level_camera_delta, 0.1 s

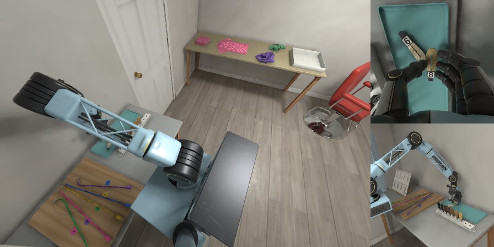R -654 924 521, -17 98 -10, -87 -10 49, 20, tips 0 -24 175, 30 19 178, 0 20 178, -30 18 178. Base. Camera 968, 0 82 57, 100 0 0

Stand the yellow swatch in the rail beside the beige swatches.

R525484521490512513485t500505499i500497499m500498499r500497499 B500500500
